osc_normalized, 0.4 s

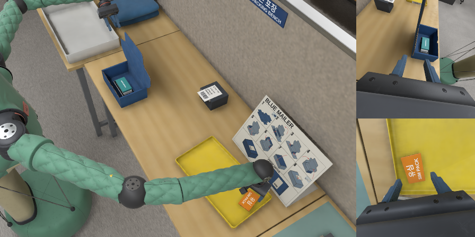R 887 -815 64, -1 1 -100, -36 93 1, 75. L 738 324 237, 0 -79 -62, -100 -1 2, 44. Base. Camera 285 -1200 1421, 30 53 -79, 87 -49 1

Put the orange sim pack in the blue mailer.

[-0.001, -0.001, -0.243, 0.000, 0.000, 0.000, -0.37, 0.000, -0.003, 0.001, 0.000, 0.000, 0.000, 0.19, 0.000, 0.000, 0.000]
